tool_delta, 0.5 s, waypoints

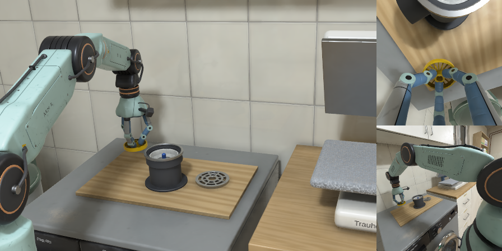R -201 588 1389, 1 100 0, -97 1 -22, 14, tips 0 -14 146, 13 7 146, -14 8 146. Base. Camera 681, -2 37 93, 100 7 0

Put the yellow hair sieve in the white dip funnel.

R577462442500500500486t500510495i486493492m515492491 B500500500
